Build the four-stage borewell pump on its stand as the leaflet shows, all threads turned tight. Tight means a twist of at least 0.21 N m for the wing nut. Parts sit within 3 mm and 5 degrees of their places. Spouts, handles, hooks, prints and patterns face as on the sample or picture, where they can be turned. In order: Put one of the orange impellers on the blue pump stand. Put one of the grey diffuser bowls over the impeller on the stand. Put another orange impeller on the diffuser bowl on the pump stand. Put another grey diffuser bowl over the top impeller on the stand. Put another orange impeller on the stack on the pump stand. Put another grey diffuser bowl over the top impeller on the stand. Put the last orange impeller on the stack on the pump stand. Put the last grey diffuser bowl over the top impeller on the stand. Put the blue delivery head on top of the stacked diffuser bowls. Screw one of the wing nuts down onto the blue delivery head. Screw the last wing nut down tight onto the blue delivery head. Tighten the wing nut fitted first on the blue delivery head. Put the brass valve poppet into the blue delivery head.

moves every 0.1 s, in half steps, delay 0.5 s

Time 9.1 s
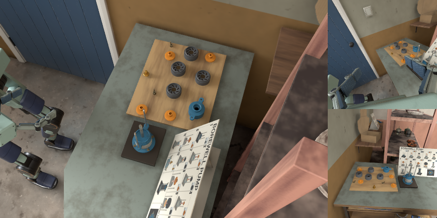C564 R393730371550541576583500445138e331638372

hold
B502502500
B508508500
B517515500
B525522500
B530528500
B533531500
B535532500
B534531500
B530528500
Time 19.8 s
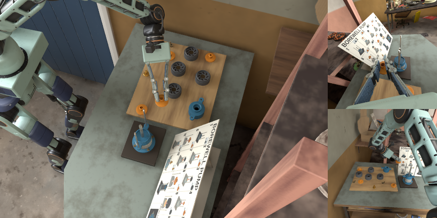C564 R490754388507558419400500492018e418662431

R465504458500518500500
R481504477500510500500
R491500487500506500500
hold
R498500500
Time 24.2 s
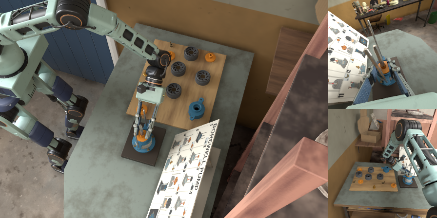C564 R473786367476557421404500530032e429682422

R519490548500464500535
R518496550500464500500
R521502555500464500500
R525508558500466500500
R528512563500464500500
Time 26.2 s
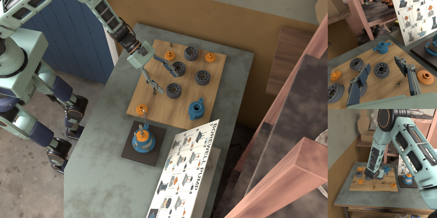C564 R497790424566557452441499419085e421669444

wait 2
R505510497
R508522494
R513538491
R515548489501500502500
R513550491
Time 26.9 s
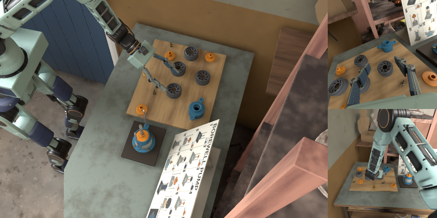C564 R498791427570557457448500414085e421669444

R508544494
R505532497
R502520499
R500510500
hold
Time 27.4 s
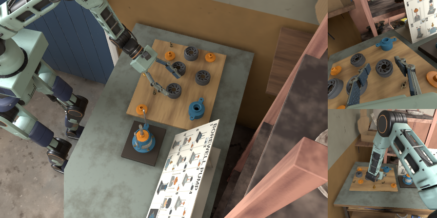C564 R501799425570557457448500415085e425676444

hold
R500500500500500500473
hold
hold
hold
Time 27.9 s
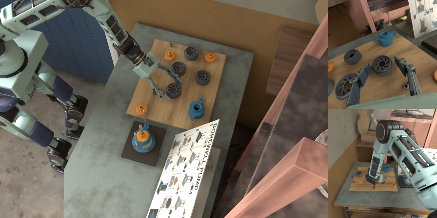C564 R502806424570558458448500414085e428683444

hold
hold
hold
R500500500500500500490
hold
hold
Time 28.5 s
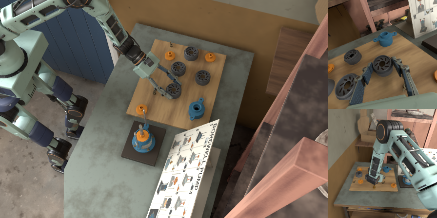C564 R502806424570558458448500414066e428683444

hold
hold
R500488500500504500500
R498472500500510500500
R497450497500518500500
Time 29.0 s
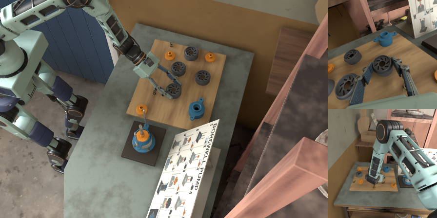C564 R502806424570558458448500414065e428683444

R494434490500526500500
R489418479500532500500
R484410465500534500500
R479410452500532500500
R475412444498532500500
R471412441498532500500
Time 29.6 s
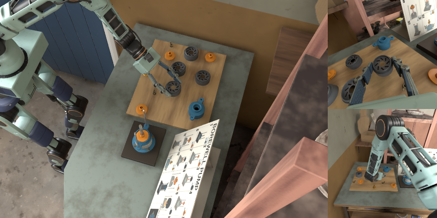C564 R501799424565557451440500420066e426678445

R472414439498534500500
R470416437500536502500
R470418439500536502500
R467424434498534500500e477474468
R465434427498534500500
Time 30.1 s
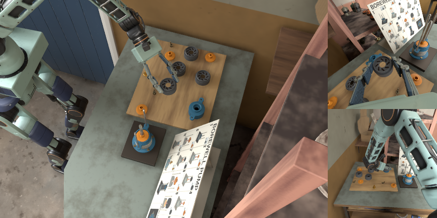C564 R496775413548557434419500441065e417663442

R463452419498536500500
R459472416500536500500
R458490411498534500500
R458500413498532500500
R466504430500526502500
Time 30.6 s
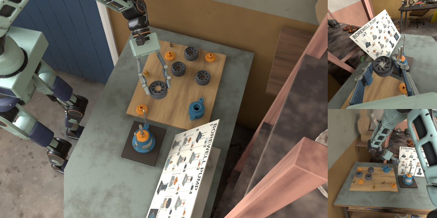C564 R487753395524558422405500470065e409653435

R475504451500518500500
R486502472498510500500
R493500488500504500500
R497500495500502500500
hold
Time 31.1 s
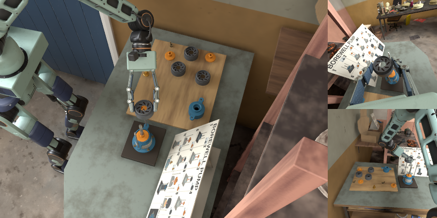C564 R475748372498557418400500502065e408652427

hold
hold
hold
R500510500502500500500
R499524498
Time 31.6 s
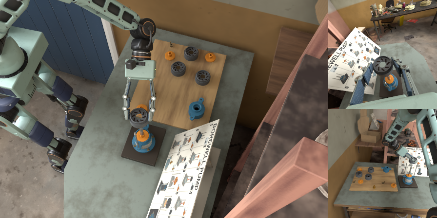C564 R473748367493557418400500509065e409653424

R499546498503500503500
R499562498505500503500
R500570500
R500570500
R500570500
R500572500
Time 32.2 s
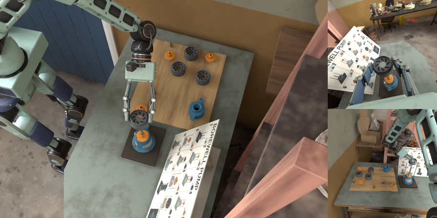C564 R472752366492558419400499509065e410654424

R500570500
R500566500
R500552500
R500538500
R500524502
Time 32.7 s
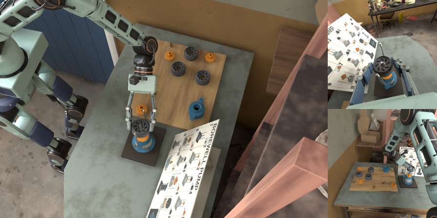C564 R472771366491559420400498509065e419663424

R498516500
R500508498
hold
hold
R499502498500500500513
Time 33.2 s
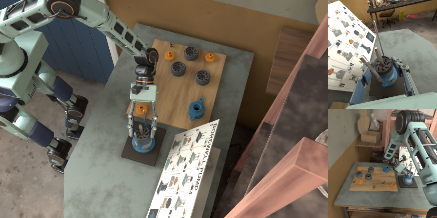C564 R472785366492560420400498509065e425673424

R499500498
hold
hold
hold
hold
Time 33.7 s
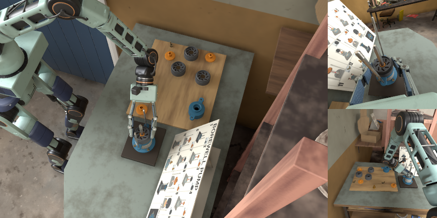C564 R472787366492559420400498509066e426674425

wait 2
R503496513500496500500
R503492530500492500500
R504484557500484500500e486476521
R507480578500476500500
R511478589500470500500
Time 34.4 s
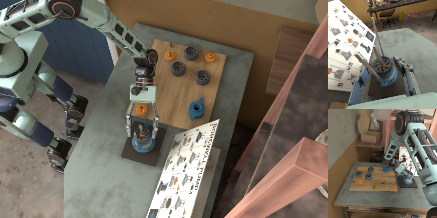C564 R472787366492559420400498509078e426674424

R514484594500468500460
R517494597500470500460
R519500604498472500460
R521506604498472500464
R523510605500472500500
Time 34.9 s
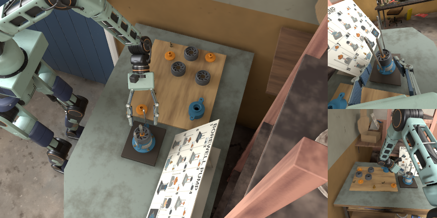C564 R474783380504559420400499494078e423669429

R524512603500470500500
R524512603500470498500
R523512605500470498500
R523512605500468498500e495512536
R524512603498468500500e496514532
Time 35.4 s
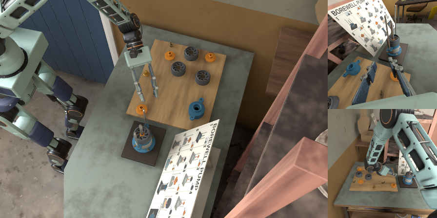C564 R479782407527559424406499466036e419665443

R524512603500468500500
R523510605500468498500
R524510603500470498500
R522512602500470498500
R521510596500470498500
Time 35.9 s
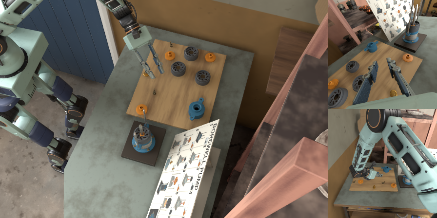C564 R486785436548558434419499441033e417668455

R516508578500476498500
R511506554500484500500
R509502531500490500500
R504500516500494498500
hold
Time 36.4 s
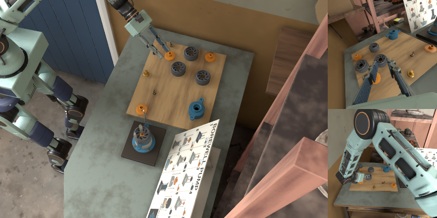C564 R492789464565557450439500420033e416673464

R500502500
hold
hold
hold
R505508497500502502500
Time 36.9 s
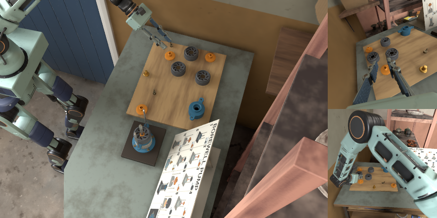C564 R495790475571557458449500414033e415676469

R510520494500506502500
R515538491500508500500
R517550490500510498500
R515550491
R510542494500502500500
R503530497
R500522500
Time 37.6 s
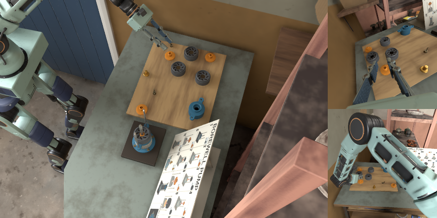C564 R496792474570557456447499415033e416678469

hold
hold
hold
R500500498502500500480
hold
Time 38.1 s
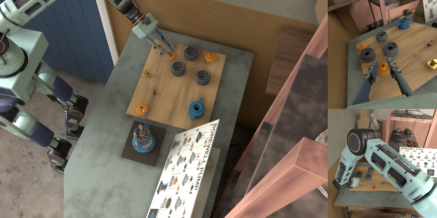C564 R499803472568557453443500418033e420689472

R500500500500500500500
hold
hold
hold
R500500500500500500494
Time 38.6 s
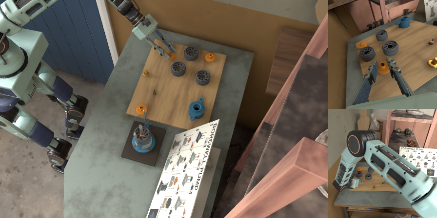C564 R499805472568557453443500418031e420690472

hold
hold
hold
hold
R500488500500504500500
R499472498500508500500e500484490
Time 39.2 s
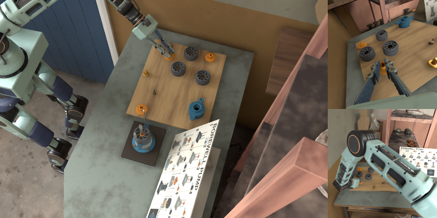C564 R499805472568557453443500418018e420690472

R498450493500516500500
R496434483500524500500
R491424461500530502500
R487426437500532502500
R482432421500530500500
R480440415498526500500
R479446412498526500500
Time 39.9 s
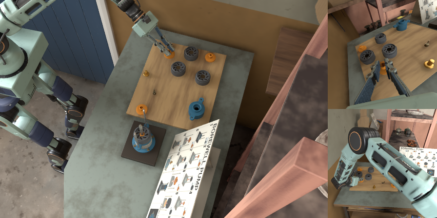C564 R498799472565557449438500421018e420687470

R480448408498528500500
R479450410500530502500
R479450410500530502500e497470454
R479448410498530500500
R479450412498528500500
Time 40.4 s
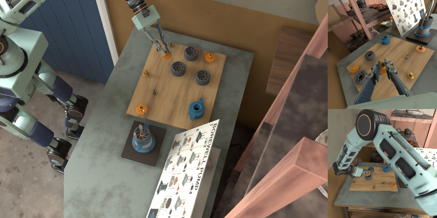C564 R494780455549557434420500440018e418674462

R480450415500528500500
R479448410500528500500
R480448408500528502500
R479450410498528501500
R480456408498530500500
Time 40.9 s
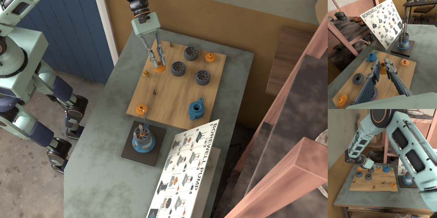C564 R488766430530557423407500464018e415664450

R478464406498530500500
R477474402500530500500
R478484400500528500500
R477496402498528500500
R476502407498526500500
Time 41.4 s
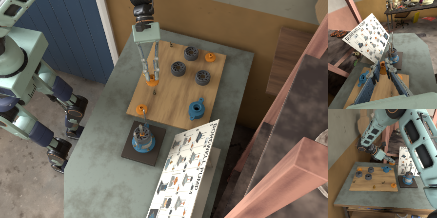C564 R482752406508557418401499490018e412657440

R483504428500520500500
R488504448500514500500
R493502469498508500500
R497500487
R499498496
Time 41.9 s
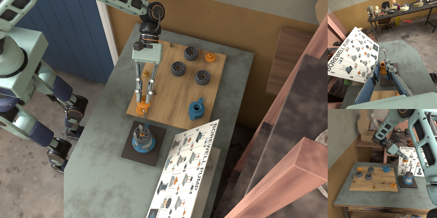C564 R476746379485557419402500518018e414657429

R500500498500500500500
hold
hold
hold
R498514500500502500500
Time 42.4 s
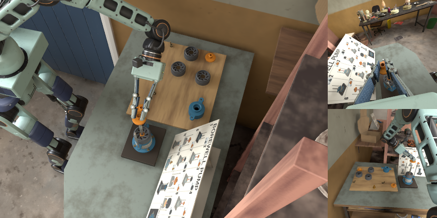C564 R473747367476556421404500529018e416660424

R498530500
R500548500
R500556500502502500500e521528491
R500550500e517526490
R500540500
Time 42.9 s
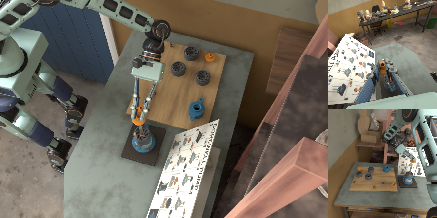C564 R473747367476556421404500529018e416660424

R500540502
R500546502
R500554500
R500558500
R500558500
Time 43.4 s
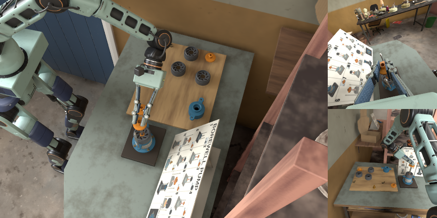C564 R473758366474557422405499531018e421666423

R498552500
R498538500
R498522500
R500508500
hold
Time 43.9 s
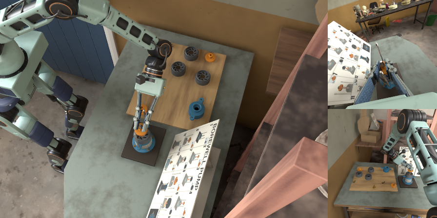C564 R473770366474557422405499531018e425674423

hold
R500502500500500500512
R500500500
hold
hold
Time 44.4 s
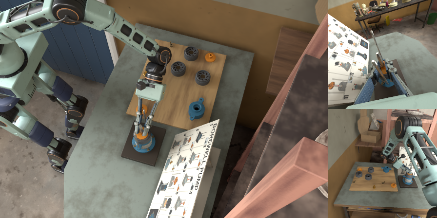C564 R473780366475557422405500531018e428679423

hold
hold
hold
R502496509500496500520
R507492522500490500500
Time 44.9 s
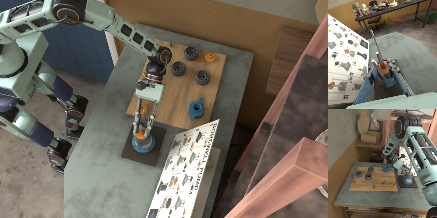C564 R473780367475557422405500531030e428679423

R516486545500480500500
R523482565500472500500
R523480572500468500500
R525484572500466500535
R527492575500466500500
R529502581500466500500e488486532
R532512588500466500500
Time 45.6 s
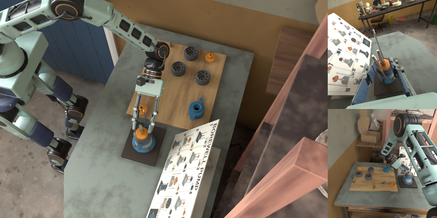C564 R474778372481557420403500523050e426675426

R531518590500466500500
R531522590500464500500
R530522588500464500500
R530522586500464500500
R531522584500464500500
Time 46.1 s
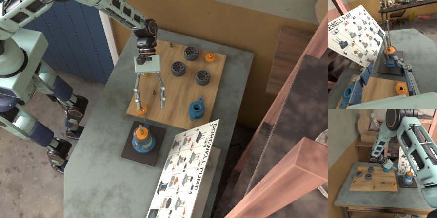C564 R482775392507557418400500491081e422668437

R530522586500464500500
R530520586500464500500
R530520586500464498500
R531522584500464498500e499512520
R529520581500466500500
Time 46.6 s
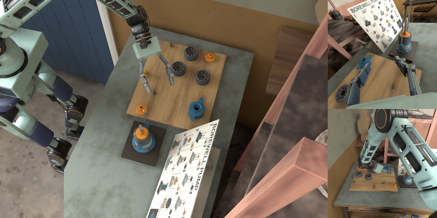C564 R490781416534556425409500459085e420670448

R528520579502466500500
R521516565500472500500
R514510543500482498500
R510506525500488498500
R505502512
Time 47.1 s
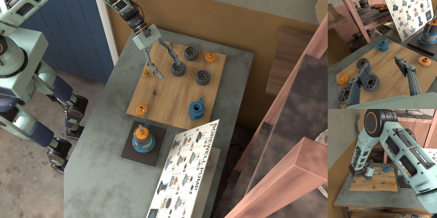C564 R498786437555556438425500433085e420673456

R501502504502498500500
hold
R500500498
hold
hold
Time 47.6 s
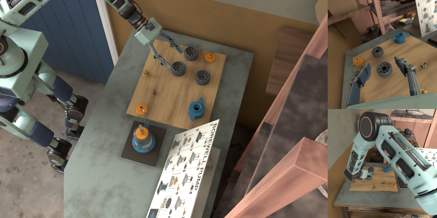C564 R504791455569556454444500417085e419676461

R503508497
R508520494
R513538491
R513550489
R511552490
R508546494
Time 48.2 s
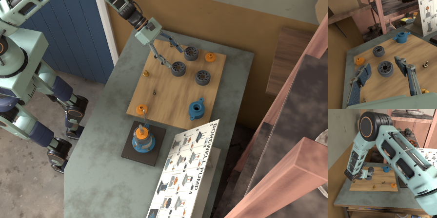C564 R504791455569556455445500416085e419676460

R505534497
R502522500
hold
R498502500
R498500500500500500473
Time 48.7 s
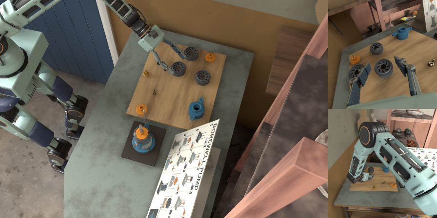C564 R507801453569556454445500417085e424685461

R500500500
hold
hold
hold
hold
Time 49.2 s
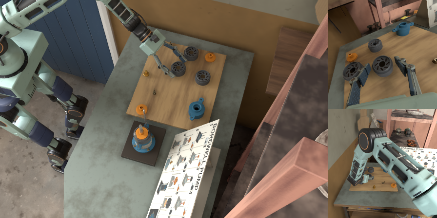C564 R508806453569556455445500417085e425689462

hold
R500500500500500500490
hold
hold
hold
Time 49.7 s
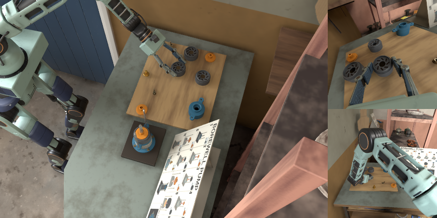C564 R508806453569556455445500417065e425689462

hold
R500486500500504500500
R499468498500508500500
R496442491500518500500
R491422477498528501500
R484414457500530502500e486446472
R476418438500530500500e486444464
